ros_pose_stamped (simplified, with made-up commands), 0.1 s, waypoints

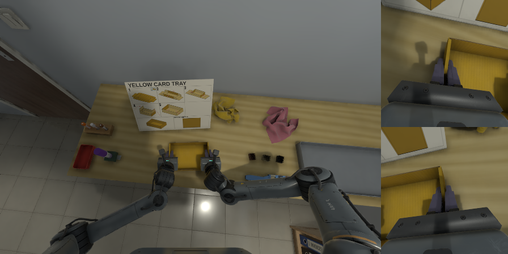R 383 -96 809, 70 1 -71, 2 -100 0, 10. L 379 111 804, 66 2 -75, 3 -100 0, 10. Base. Head 0 69. Camera 216 0 1628, 36 0 -93, 0 -100 0
right_pose: {position: {x: 0.3833, y: -0.0958, z: 0.8093}, orientation: {x: -0.926, y: -0.012, z: -0.378, w: 0.003}}
right_gripper: {position: 0.0104}
left_pose: {position: {x: 0.3789, y: 0.1110, z: 0.8040}, orientation: {x: -0.936, y: -0.012, z: -0.351, w: 0.005}}
left_gripper: {position: 0.0104}
base: {forward: 0.0000, left: 0.0000, turn_left: 0.000}
head: {pan: -0.001, tilt: 1.200}

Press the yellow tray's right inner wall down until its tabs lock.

right_pose: {position: {x: 0.3854, y: -0.0948, z: 0.8083}, orientation: {x: -0.924, y: -0.013, z: -0.383, w: 0.002}}
right_gripper: {position: 0.0078}
left_pose: {position: {x: 0.3808, y: 0.1110, z: 0.8016}, orientation: {x: -0.924, y: -0.010, z: -0.382, w: 0.004}}
left_gripper: {position: 0.0074}
base: {forward: 0.0003, left: -0.0003, turn_left: 0.001}
head: {pan: 0.004, tilt: 1.200}
